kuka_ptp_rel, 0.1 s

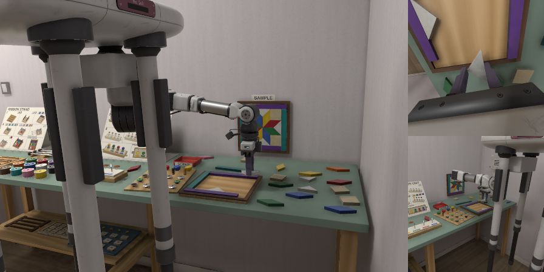R joints -18 92 98 115 91 82 -11, 585 -281 79, 0 0 -100, 100 8 0, 37. Torso joints 665. Base. Camera -584 -583 479, 90 38 -21, 38 -93 -4

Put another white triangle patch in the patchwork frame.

PTP_REL {A1 -2.88, A2 0.15, A3 0.21, A4 0.23, A5 0.01, A6 -0.34, A7 3.50}
GRIP(32.5)
